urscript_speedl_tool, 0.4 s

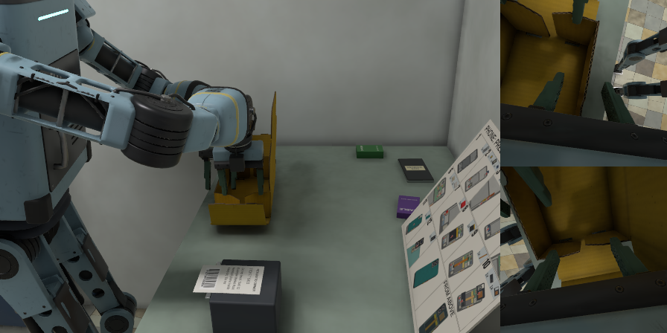R -49 494 978, 2 99 13, 99 -1 -10, 76. L -109 524 1068, -5 82 -57, -100 1 10, 57. Base. Camera 577, -3 41 91, 100 6 0

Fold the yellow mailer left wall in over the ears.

speedl(in_tool([0.000, 0.000, 0.000, 0.00, 0.00, 0.00]), a=5) # right
rq_move(78) # right
speedl(in_tool([-0.010, 0.004, -0.063, -0.01, -0.02, -0.01]), a=5) # left
rq_move(120) # left
set_base([0.000, 0.000, 0.000])
